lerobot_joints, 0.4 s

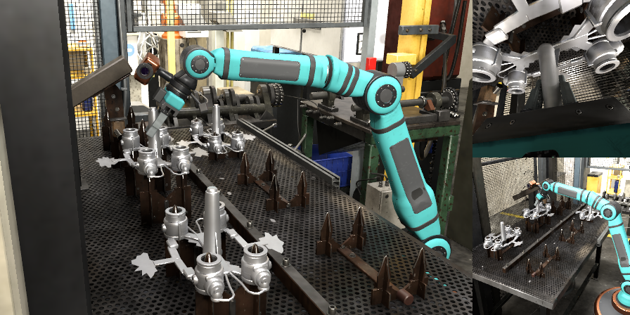R joints -38 19 65 -1 60 1, 780 554 1106, 47 35 -81, -60 80 0, 30. Camera 33 1710 1480, 37 -87 -31, -92 -40 1
{"j1.pos": -37.7, "j2.pos": 18.7, "j3.pos": 65.0, "j4.pos": -0.6, "j5.pos": 60.4, "j6.pos": 0.7, "grip.pos": 27}

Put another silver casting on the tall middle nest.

{"j1.pos": -37.7, "j2.pos": 17.9, "j3.pos": 71.4, "j4.pos": -0.5, "j5.pos": 55.0, "j6.pos": 0.8, "grip.pos": 0}
